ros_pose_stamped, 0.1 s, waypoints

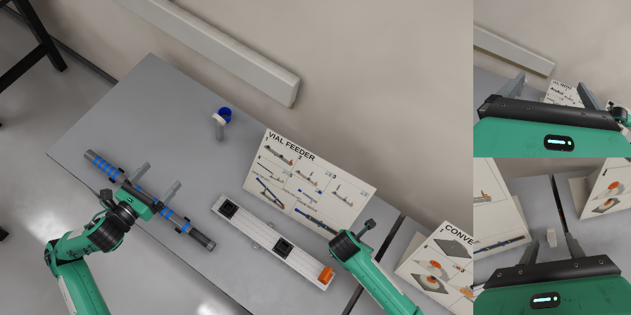R 579 -390 175, 30 -43 -85, -47 -84 26, 56. L 556 243 483, 91 -40 -7, -37 -89 27, 110. Base. Camera 193 -38 1517, 41 8 -91, 22 -97 1
right_pose: {position: {x: 0.5793, y: -0.3898, z: 0.1746}, orientation: {x: 0.938, y: -0.214, z: 0.201, w: 0.183}}
right_gripper: {position: 0.0560}
left_pose: {position: {x: 0.5560, y: 0.2426, z: 0.4833}, orientation: {x: 0.730, y: -0.052, z: 0.641, w: 0.231}}
left_gripper: {position: 0.1100}
base: {forward: 0.0000, left: 0.0000, turn_left: 0.000}

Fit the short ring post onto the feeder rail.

right_pose: {position: {x: 0.5806, y: -0.3932, z: 0.1622}, orientation: {x: 0.938, y: -0.213, z: 0.202, w: 0.183}}
left_pose: {position: {x: 0.5559, y: 0.2432, z: 0.4832}, orientation: {x: 0.730, y: -0.053, z: 0.641, w: 0.231}}
